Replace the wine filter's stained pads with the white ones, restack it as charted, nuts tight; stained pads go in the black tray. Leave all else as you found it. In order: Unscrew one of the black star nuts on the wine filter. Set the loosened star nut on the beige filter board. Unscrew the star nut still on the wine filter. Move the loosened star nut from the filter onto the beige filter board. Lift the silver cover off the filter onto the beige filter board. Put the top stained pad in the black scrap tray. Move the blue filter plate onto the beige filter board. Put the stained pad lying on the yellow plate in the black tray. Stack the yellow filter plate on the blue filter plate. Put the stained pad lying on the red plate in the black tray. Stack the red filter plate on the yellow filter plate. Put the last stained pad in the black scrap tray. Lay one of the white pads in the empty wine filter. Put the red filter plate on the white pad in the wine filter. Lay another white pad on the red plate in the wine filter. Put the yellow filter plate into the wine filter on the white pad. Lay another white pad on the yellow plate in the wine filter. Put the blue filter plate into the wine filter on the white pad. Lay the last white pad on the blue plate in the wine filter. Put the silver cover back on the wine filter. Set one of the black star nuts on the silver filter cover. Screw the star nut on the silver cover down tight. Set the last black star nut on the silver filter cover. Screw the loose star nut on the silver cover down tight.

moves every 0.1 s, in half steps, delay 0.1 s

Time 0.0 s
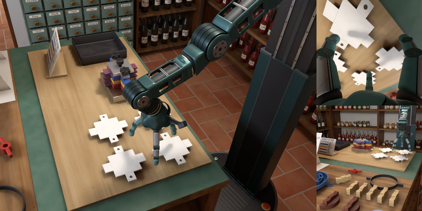C541 R509693428500600500418500442148t500416653i573542653m427542653e545610452

hold
Rt500506500i495497500m505497500
R500502500t500512500i490494500m510494500
Rt500511500i490494500m510494500
Rt500509500i491495500m509495500
R500500500t500506500i491495500m509495500
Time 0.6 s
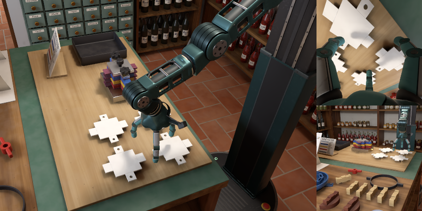C541 R509693428500600500418500442128t500428653i562536653m438536653e545609452

Rt500505500i491495500m509495500
Rt500505500i491495500m509495500
Rt500507500i491495500m509495500
Rt500508500i491495500m509495500
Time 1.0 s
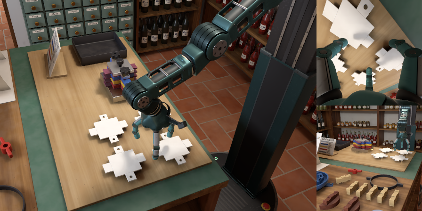C541 R509693428500600500418500442107t500435653i552530653m448530653e545609452

Rt500508500i490494500m510494500
Rt500508500i490494500m510494500
R499500499t500508500i490494500m510494500
R497500494497494500500t500508500i489494500m511494500
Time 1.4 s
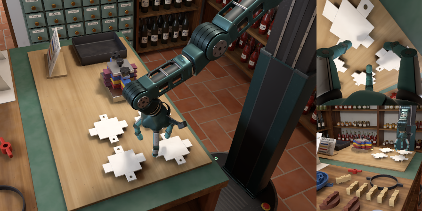C541 R509693428500600500418500442083t500445653i540523653m460523653e545609452

R493500487491488503500t500509500i489494500m511494500
R490500481487482504500t500512500i495497500m505497500
R489498477484474504500t500512500i495497500m505497500
R488494470481466507500t500513500
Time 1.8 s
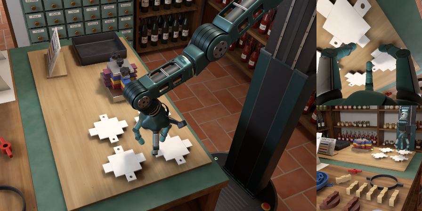C541 R507693425498600493425494434059t500458653i530518653m470518653e546610452

R486492466479460507500t500506498i490494497m510494497
R488488464477454508500t500502500i498499500m502499500
R488484464477448511500t500502500
R493482467479442512500i503502501m497502501
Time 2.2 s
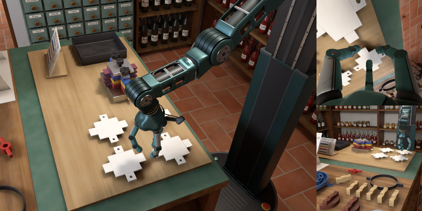C541 R504691417498597477450479416044t500466652i525514652m475514652e549614452

R498476469481436512500
R502474476484432512500t500501500
R506472483488430514500
R510470493493430515500
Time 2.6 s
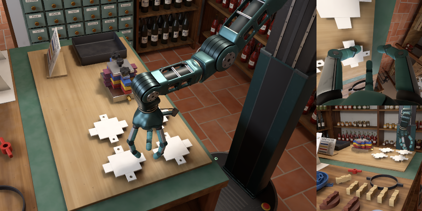C541 R504685411504593464497464407046t500468653i527516653m473516653e554620454

R513468502497428517500
R513468510503428517500
R512468519507432519500
R511468526511436517500
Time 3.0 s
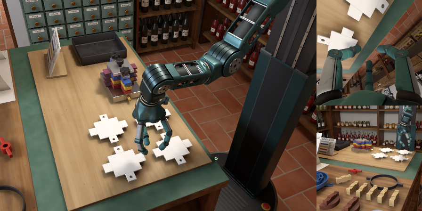C541 R506678412511594468549467419046t500468653i527516653m473516653e560626456

R509468530514442517500
R509468533517446517500
R508470534518452516500
R505472534517458514500
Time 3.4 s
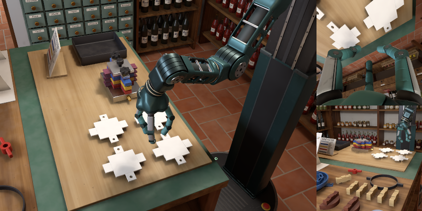C541 R508672419509598483581483444046t500468653i527516653m473516653e566631459

R502474534517464512500
R501478530515472510500
R500482523514478509500
R501486518510484507500
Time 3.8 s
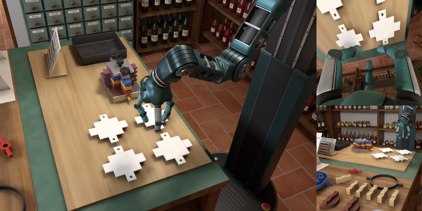C541 R509666426502600496594496465046t500468653i527516653m473516653e569634461

R501490510506490503500
hold
hold
hold
B500500498
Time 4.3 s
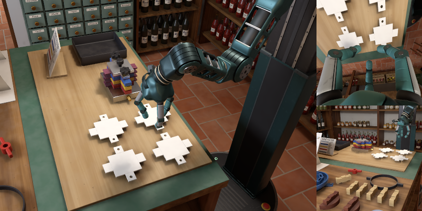C541 R509665428500600500596500471046t500468653i527516653m473516653e571635462

B500500492
B499500485
B499500477
R500500503 B498500470
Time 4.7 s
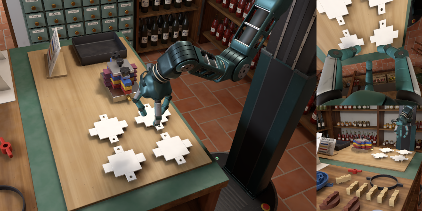C541 R507665432500600500595500468046t500468653i527516653m473516653e570635463

B498500463
R500500503 B498500457
B498500452
R499500501 B497500446
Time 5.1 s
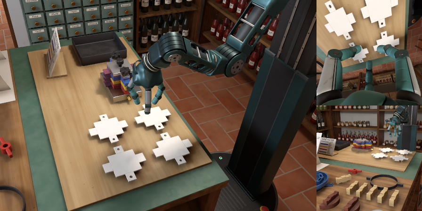C541 R500665446500600500590500457046t500468653i527516653m473516653e567635469

B497500440
B497500435
B496500431
B496500428
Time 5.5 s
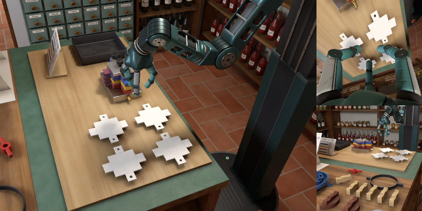C541 R493665470500600500581500441046t500468653i527516653m473516653e563635480

B496500423
B496500421
R499500501 B496500419
B496500416
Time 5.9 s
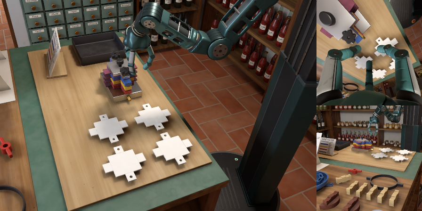C541 R490665501500600500565499424046t500468653i527516653m473516653e561635494

B495500414
B495500414
B496500414
B496500416
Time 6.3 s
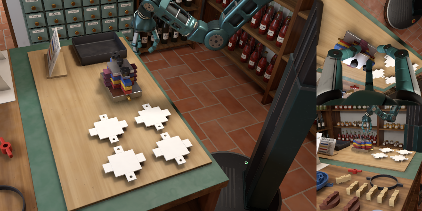C541 R496665536500600500544499410046t500468653i527516653m473516653e562635511

B495500417
B495500419
B496500421
B496500425
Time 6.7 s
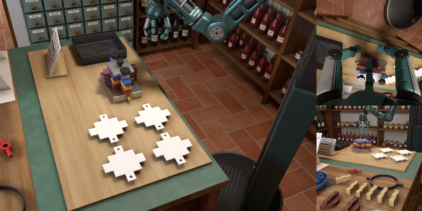C541 R510665566500600499521499402046t500468653i527516653m473516653e568635526

R501500499 B496500428
B497500432
B497500437
B497500443
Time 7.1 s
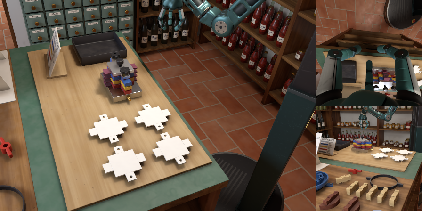C541 R527665589500600499499499400046t500468653i527516653m473516653e576635538

R499500499 B497500448
B497500454
B497500460
B498500467
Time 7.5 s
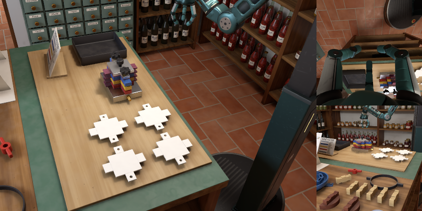C541 R542665602500600499484499401046t500468653i527516653m473516653e583635545

B499500474
R497500500 B499500481
B499500488
R499500499 B500500495
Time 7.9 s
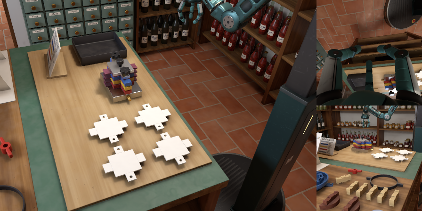C541 R550665608500600499477499403046t500468653i527516653m473516653e587635548

B507500499
B519500500
B534500501
B546500502
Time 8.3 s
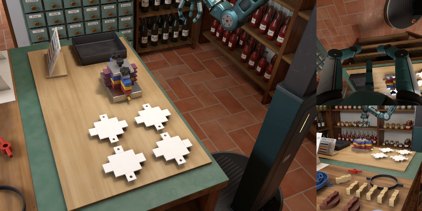C541 R548664612500600500476500403046t500468653i527516653m473516653e586635551

B554500502
B559500502
B560500502
B556501501
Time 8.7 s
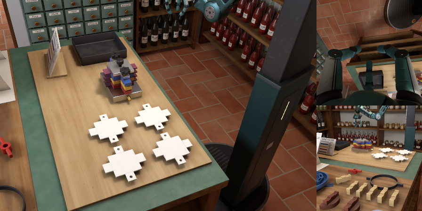C541 R532665632500600499477499403046t500468653i527516653m473516653e572635569

B548500501
B538500499
B525500499
hold
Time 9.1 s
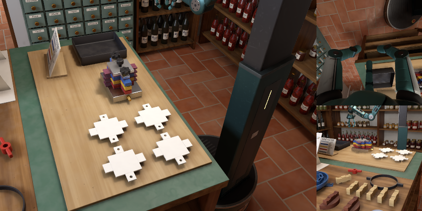C541 R520665647500600499477499403046t500468653i527516653m473516653e558635585

B501500505
B499500514
R503496494 B501500526
R496502501 B501500536
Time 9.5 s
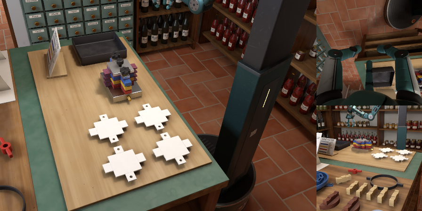C541 R517664644500600500480500402046t500468653i527516653m473516653e556635587

B502500546
R494502500 B503500554
B503500563
B503501569
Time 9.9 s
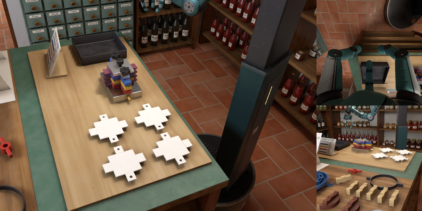C541 R501665632500600499494499400046t500468653i527516653m473516653e549635581

B503501574
B503501578
B503501579
B503501580
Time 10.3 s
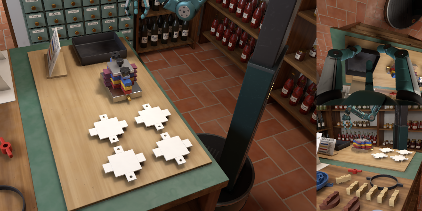C541 R482665608500600500516500401046t500468653i527516653m473516653e541635570

R499500499 B503501580
R500500497501498501500 B503501578
R501498499 B503501573
R501500501500500500500 B503501567
